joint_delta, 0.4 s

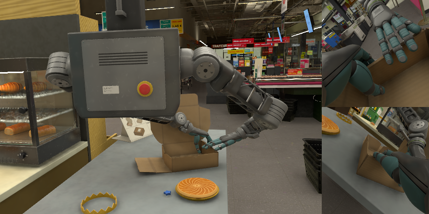R joints 19 53 -32 69 114 -83 -107, 429 -364 854, -4 30 -95, -7 95 30, 34, tips 51 100 83, 26 143 97, 4 154 102, -19 141 102. L joints 57 -17 -91 38 89 -26 -34, 511 -280 864, 6 -20 -98, -28 94 -20, 41, tips 15 -15 126, 22 -73 126, 4 -70 125, -12 -70 122. Torso joints 452. Base. Camera -883 -180 1344, 98 9 -17, 8 -100 -4

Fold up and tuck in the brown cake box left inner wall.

R491536515560510508536497t504503493i500499501m500499501r501503495 L603530472631366352768490t500492499i500503500m500500499r500500500 T501 B500500500
